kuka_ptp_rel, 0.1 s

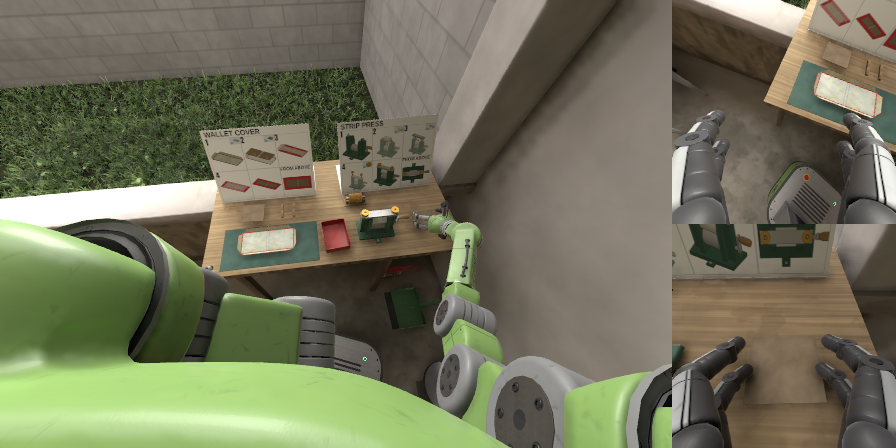R joints 13 10 25 44 54 -51 45, 693 -226 25, 70 30 -65, 40 -92 0, 85, tips 18 -51 147, 18 50 147, -18 46 147, -18 -46 147. L joints 103 -50 46 123 80 -127 86, 165 457 198, 50 33 -80, 64 -76 8, 126, tips 18 74 147, 18 -74 147, -18 -74 147, -18 74 147. Torso joints 781. Base. Camera 98 16 810, 51 13 -85, 24 -97 0

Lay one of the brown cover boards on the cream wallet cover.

R: PTP_REL {A1 0.00, A2 -1.17, A3 1.61, A4 1.05, A5 -0.54, A6 -1.35, A7 1.73}
R: GRIP(85.4)
L: PTP_REL {A1 0.09, A2 0.00, A3 0.03, A4 -0.04, A5 0.09, A6 -0.07, A7 -0.02}
